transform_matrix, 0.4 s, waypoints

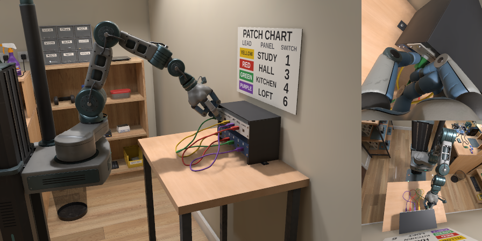R 618 94 978, 60 -12 -79, 1 -99 15, 12, tips 0 -17 157, -15 0 129, 0 15 160, 23 0 97. Base. Camera 234 -1149 1372, 18 94 -30, 98 -20 -4
matrix: 0.801 0.005 0.598 0.618 0.096 -0.988 -0.119 0.094 0.590 0.153 -0.793 0.978; gripper: 0.012; thumb: 0.000 -0.017 0.157; index: -0.015 0.000 0.129; middle: 0.000 0.015 0.160; ring: 0.023 0.000 0.097
base: 0.000 0.000 0.000

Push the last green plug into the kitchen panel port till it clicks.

matrix: 0.803 0.015 0.595 0.616 0.098 -0.989 -0.108 0.094 0.587 0.145 -0.796 0.977; gripper: 0.011; thumb: 0.000 -0.017 0.156; index: -0.018 0.000 0.127; middle: 0.000 0.015 0.158; ring: 0.024 0.000 0.098
